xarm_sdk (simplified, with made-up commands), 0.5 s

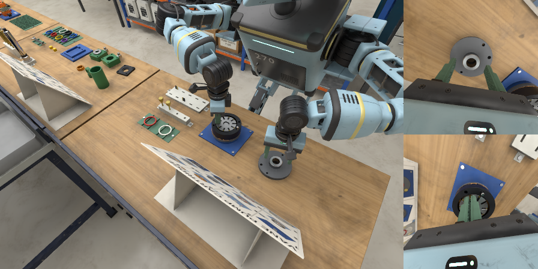R 489 -26 908, 0 -1 -100, -81 -59 0, 3. L 486 224 878, 1 0 -100, 33 -94 0, 66. Base. Camera 939 324 1522, -45 -44 -77, -64 77 -7
right.set_servo_cartesian([488.6, -25.8, 907.9, 179.8, -0.4, -53.7])
right.set_gripper_position(22)
left.set_servo_cartesian([486.5, 223.5, 877.9, 180.0, -0.7, 19.3])
left.set_gripper_position(509)
base.move(0.0, 0.0, 0.0)

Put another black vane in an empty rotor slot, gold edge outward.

right.set_servo_cartesian([487.8, -25.8, 898.4, 179.8, -0.4, -53.7])
right.set_gripper_position(141)
left.set_servo_cartesian([486.4, 223.6, 877.7, 180.0, -0.7, 19.3])
base.move(0.2, -0.1, 0.0)
